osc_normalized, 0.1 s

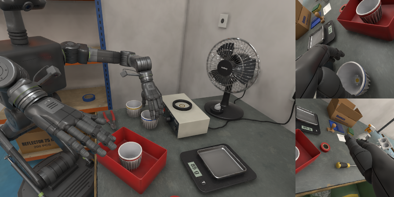R 595 -186 215, 20 4 -98, 96 19 20, 28, tips 55 104 74, 26 140 101, 4 153 102, -17 142 101, -40 122 85. L 563 213 87, 0 0 -100, -81 59 0, 96, tips 15 12 123, 21 -106 124, 4 -106 125, -13 -107 122, -28 -104 102. Camera 889 -369 512, -44 77 -47, 87 50 1

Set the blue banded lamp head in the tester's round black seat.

[0.000, 0.000, 0.000, 0.000, 0.000, 0.000, 0.42, 0.000, 0.000, 0.000, 0.000, 0.000, 0.000, 0.000, 0.000, 0.000, 0.000, 0.000, 0.000, 0.000, 0.000, 0.000, 0.001, 0.002, -0.046, -0.011, -0.005, 0.013, -1.00, 0.000, 0.000, 0.000, 0.000, 0.000, 0.000, 0.000, 0.000, 0.000, 0.000, 0.000, 0.000, 0.000, 0.000, 0.000]
